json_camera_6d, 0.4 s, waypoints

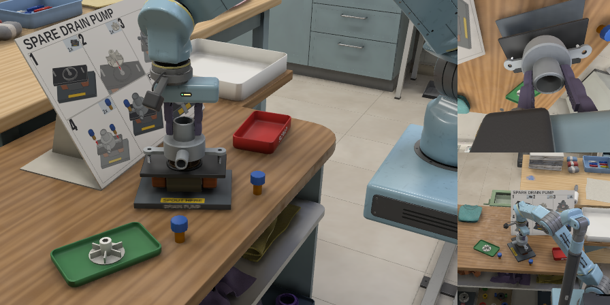R -95 -44 995, -2 89 46, 100 2 0, 36. Camera 547, 1 -89 -46
{"arm": {"position": [-0.095, -0.044, 0.995], "rotation": [0.010, -0.464, 0.886, 1.000, 0.018, -0.001], "gripper": 0.036}}

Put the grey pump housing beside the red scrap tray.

{"arm": {"position": [-0.080, -0.075, 1.033], "rotation": [-0.339, -0.443, 0.830, 0.941, -0.147, 0.306], "gripper": 0.027}}
